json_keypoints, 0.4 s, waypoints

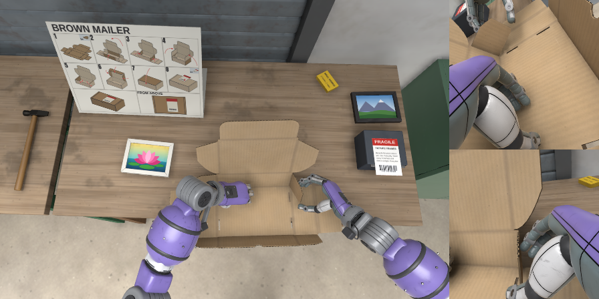R 575 -90 908, 8 71 -70, 100 -6 5, 50, tips 15 15 125, 20 80 125, 4 79 125, -13 80 121. L 563 107 868, 0 2 -100, -17 98 2, 40, tips 15 -19 124, 21 -73 126, 4 -75 126, -13 -75 121. Base. Camera 444 139 1784, 30 0 -95, -1 -100 0
{"right": {"points": [566.1, -175.0, 991.7, 540.2, -87.4, 906.3, 610.2, -91.6, 909.7], "thumb": [14.8, 14.6, 124.7], "index": [20.5, 80.5, 125.3], "middle": [4.4, 79.0, 125.4], "ring": [-12.5, 79.5, 121.5]}, "left": {"points": [562.9, 105.2, 988.4, 557.7, 136.9, 869.0, 568.1, 78.1, 867.9], "thumb": [14.9, -19.4, 124.2], "index": [21.0, -73.5, 125.9], "middle": [3.9, -74.7, 125.8], "ring": [-12.6, -74.9, 121.4]}, "base": [0.0, 0.0, 0.000]}

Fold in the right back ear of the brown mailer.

{"right": {"points": [541.2, -108.1, 992.1, 545.8, -38.3, 888.6, 611.4, -54.9, 903.6], "thumb": [14.3, 15.1, 124.7], "index": [21.4, 77.5, 125.3], "ring": [-12.5, 79.4, 121.5]}, "left": {"points": [562.9, 102.8, 971.4, 555.1, 142.4, 853.4, 567.0, 75.7, 849.8], "thumb": [14.5, -19.6, 124.6], "index": [21.1, -88.4, 125.9], "middle": [3.6, -76.0, 127.0], "ring": [-12.6, -74.8, 121.4]}, "base": [0.1, 0.0, 0.000]}
